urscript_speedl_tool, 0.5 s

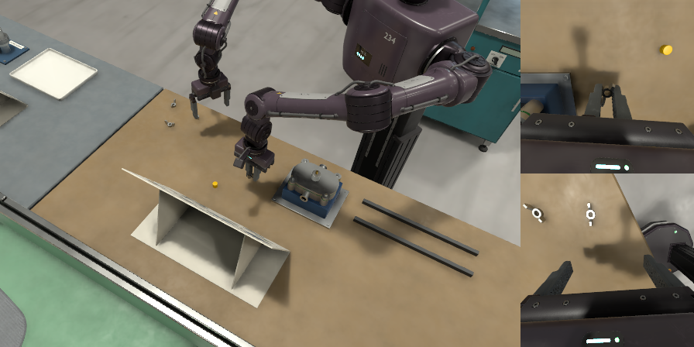R -112 997 1061, 0 100 0, 84 0 55, 110. L 33 1016 795, 0 100 0, -82 -1 57, 15. Base. Camera 1088, 4 78 62, 100 -5 0

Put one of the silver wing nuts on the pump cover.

speedl(in_tool([-0.001, 0.001, -0.001, 0.00, 0.00, 0.00]), a=5) # right
rq_move(1) # right
speedl(in_tool([-0.043, -0.196, -0.131, 0.00, 0.00, -0.03]), a=5) # left
rq_move(255) # left
set_base([0.000, 0.000, 0.000])
